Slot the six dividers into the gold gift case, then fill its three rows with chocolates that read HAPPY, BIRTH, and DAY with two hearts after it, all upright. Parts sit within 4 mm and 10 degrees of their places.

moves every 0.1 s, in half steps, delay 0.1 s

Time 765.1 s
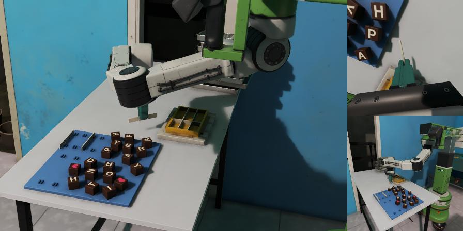C528 R483694618502600501461500592002e476629534

R632500556500564498500
R629500553500562498500
R617504546500556498500
R597506539500546496500
R562508527500530498500
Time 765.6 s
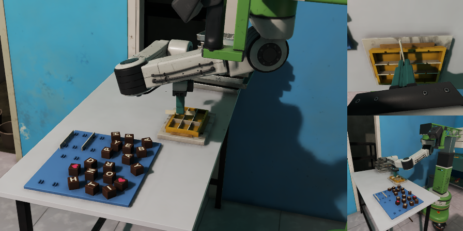C528 R515695631504600499515501599002e475631556

R531508514500516498500
R512506505
hold
R500500500502500500500
Re498492500
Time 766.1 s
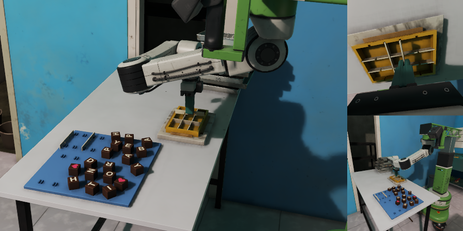C528 R521696634505600498526500597002e476633564

hold
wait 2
R500500500
R500504500
R500506500
R500506500
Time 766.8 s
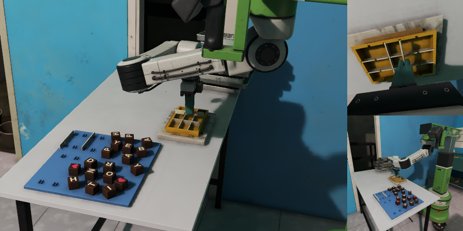C528 R521697634505600499526500597002e476632564

R500506500
R498506500
R498506500
R500508500500500502500
R500510500500500504500
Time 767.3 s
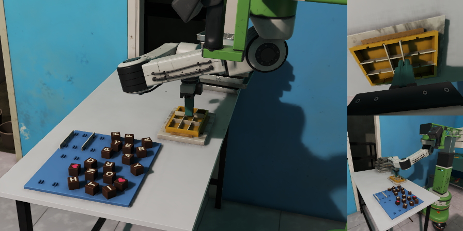C528 R521698634505600499526500597002e476633564

R502512500500500506500
R502512500502500506500
R502514500
R500514498
R500512498500500502500
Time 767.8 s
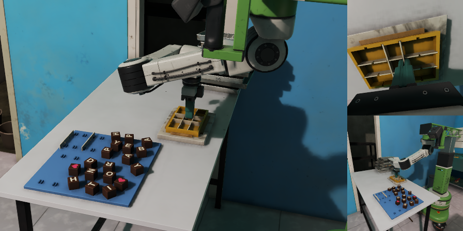C528 R521701634501600500526500597002e476634565

hold
hold
R500500500
hold
hold
hold
R500500500500500500512
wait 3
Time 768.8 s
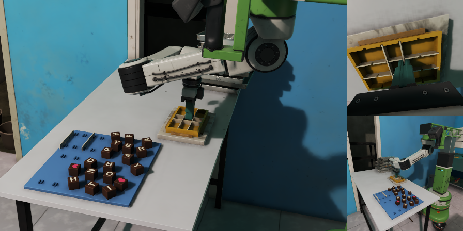C528 R521702634500600500526500597002e476634565

hold
hold
R500498500
R500490500
R498478498
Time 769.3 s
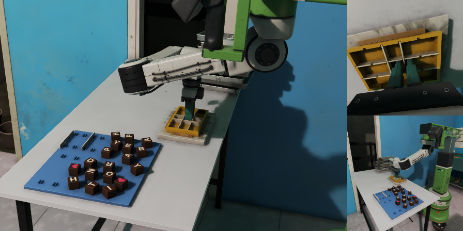C528 R521702634500600500526500597014e476634565

R488468493500494500500
R473466486500484500500
R442476472500468500500
R413488458500454500500
R393496448500446500500
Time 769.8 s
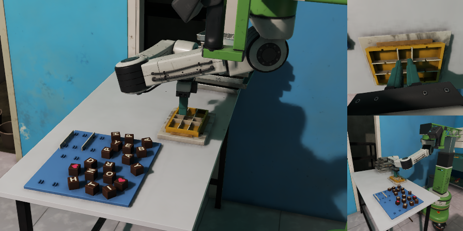C528 R512695630500600500509500600014e475631559

R386500444500440500500
R382500441500438500500e509492408
R382500441500438500500e510488417
R380498441500438502500e513492431
R380500441500436502500
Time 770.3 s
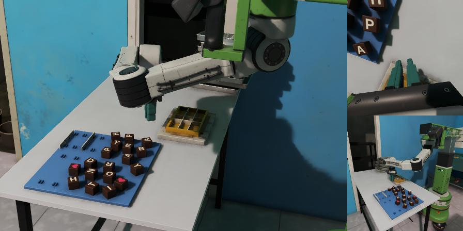C528 R482695615501600500456500590014e476629534

R382500441500436500500
R382500441500438500500
R382500441498438502500
R384502444498440502500e503492486
R395508450500446502500e500494494
